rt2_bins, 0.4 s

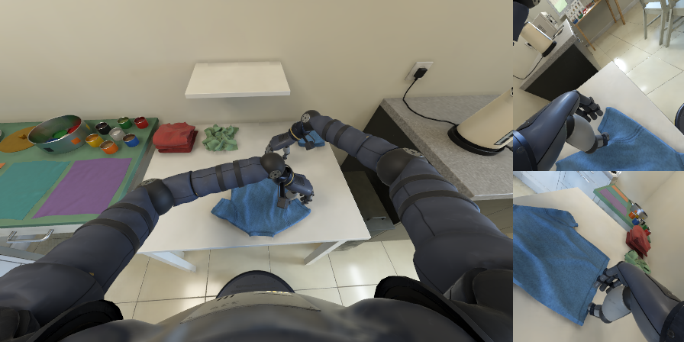R 615 -131 73, 0 0 -100, 5 100 0, 31, tips 15 24 125, 21 69 126, 4 70 125, -12 70 121, -27 73 109. L 398 -169 90, 0 1 -100, 0 100 1, 34, tips 15 -22 124, 21 -71 126, 4 -71 125, -12 -71 122, -27 -74 109. Base. Camera 124 -5 651, 60 -4 -80, -7 -100 0

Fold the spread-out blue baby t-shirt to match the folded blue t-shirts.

0 127 114 120 128 128 124 172 128 128 128 128 128 128 128 128 128 128 128 128 128 128 128 129 107 112 128 128 122 167 128 128 128 128 128 128 128 128 128 128 128 128 128 128 128 128 128 128
